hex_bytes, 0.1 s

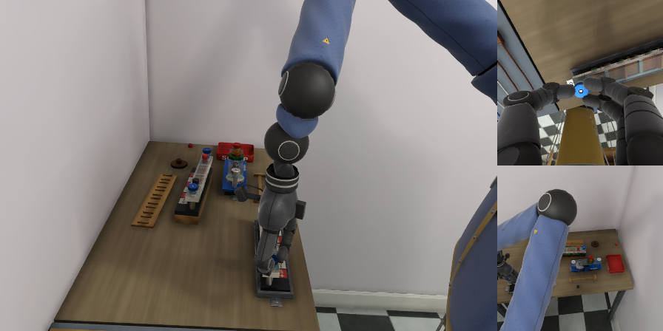R 88 531 638, 1 100 0, 37 0 93, 11, tips 0 -19 158, 15 14 160, -15 14 160. Base. Camera 611, 3 45 89, 100 -8 0

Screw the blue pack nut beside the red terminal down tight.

8017FB8008047FCA4DFFF800800800800800800800800800800800800
